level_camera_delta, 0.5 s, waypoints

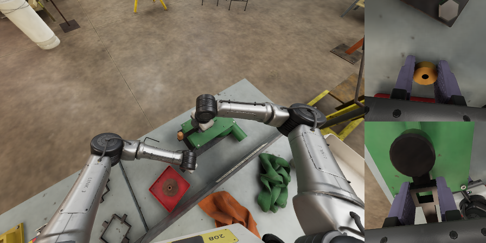R 85 551 236, 0 100 0, 55 0 -84, 32. L 27 741 75, 0 100 0, 75 0 -66, 30. Base. Camera 753, 0 90 43, 100 0 0

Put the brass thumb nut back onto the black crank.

R500516500500500500468 L499499500500499500471 B500500500
